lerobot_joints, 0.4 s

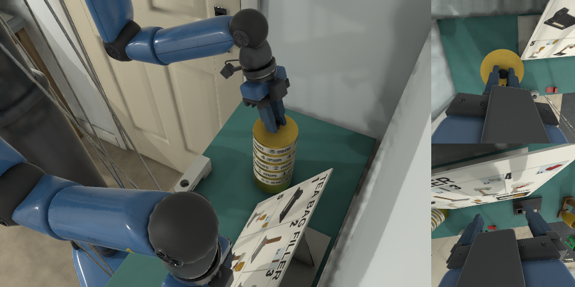R joints -8 17 98 0 -115 8, 523 -155 252, 0 0 -100, 0 -100 0, 94. L joints 7 -5 117 8 -93 -21, 464 236 219, 33 -9 -94, -26 -96 0, 20. Torso joints 845. Base. Camera 664 -269 826, -37 51 -78, 86 50 -9
{"right_j1.pos": -7.8, "right_j2.pos": 17.4, "right_j3.pos": 97.8, "right_j4.pos": 0.0, "right_j5.pos": -115.1, "right_j6.pos": 7.8, "right_grip.pos": 100, "left_j1.pos": 7.4, "left_j2.pos": -5.2, "left_j3.pos": 117.0, "left_j4.pos": 7.6, "left_j5.pos": -93.1, "left_j6.pos": -20.9, "left_grip.pos": 22, "t1.pos": 845.0, "forward.pos": 0.0, "left.pos": 0.0, "turn_left.pos": 0.0}

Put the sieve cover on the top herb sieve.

{"right_j1.pos": -7.8, "right_j2.pos": 17.4, "right_j3.pos": 97.8, "right_j4.pos": 0.0, "right_j5.pos": -115.1, "right_j6.pos": 7.8, "right_grip.pos": 100, "left_j1.pos": 7.3, "left_j2.pos": -5.3, "left_j3.pos": 117.1, "left_j4.pos": 7.6, "left_j5.pos": -93.0, "left_j6.pos": -20.9, "left_grip.pos": 45, "t1.pos": 845.0, "forward.pos": 0.1, "left.pos": 0.0, "turn_left.pos": 0.0}
